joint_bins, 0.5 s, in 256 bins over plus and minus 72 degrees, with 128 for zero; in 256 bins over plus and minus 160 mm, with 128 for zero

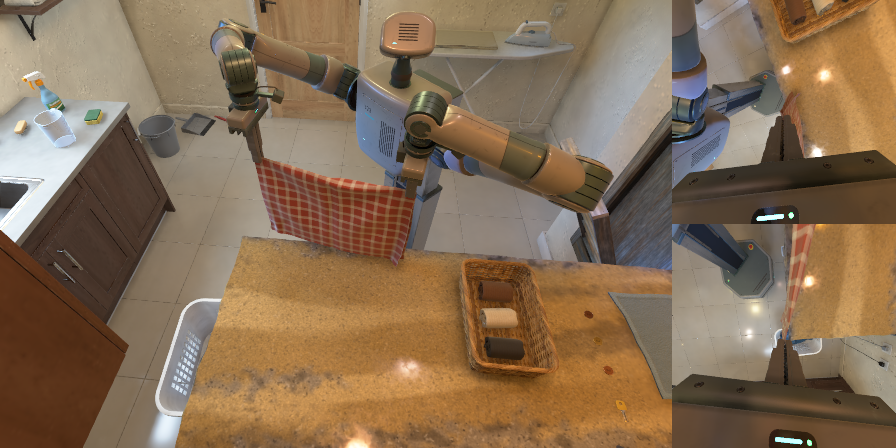R joints 122 17 -90 84 -60 102 -52, 566 -34 336, 0 0 -100, 84 54 0, 2. L joints 153 63 -113 121 -38 105 3, 338 327 335, -16 -10 -98, 83 53 -19, 2. Torso joints 844. Camera 903 728 1013, -40 -50 -77, -77 63 -1

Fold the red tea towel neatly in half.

120 127 126 130 121 122 113 2 120 133 131 145 129 111 151 0 128
